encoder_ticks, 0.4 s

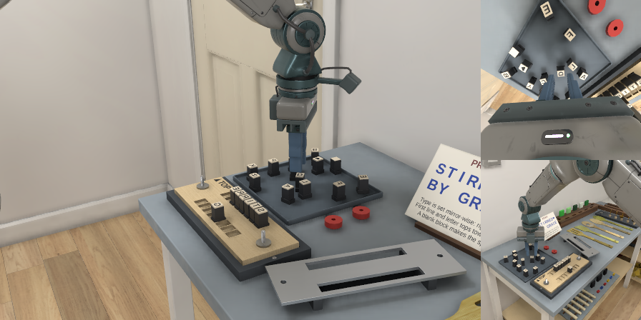R joints -15 51 -13 81 13 50 34, 659 72 60, 0 0 -100, -60 -80 0, 24. Torso joints 481. Base. Camera 283 -721 440, 30 87 -39, 94 -34 -5
1881,2626,1903,2972,2199,2613,2440,24,481,0,0,2048

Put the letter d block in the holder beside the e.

1882,2649,1908,2978,2203,2584,2438,24,481,0,0,2048
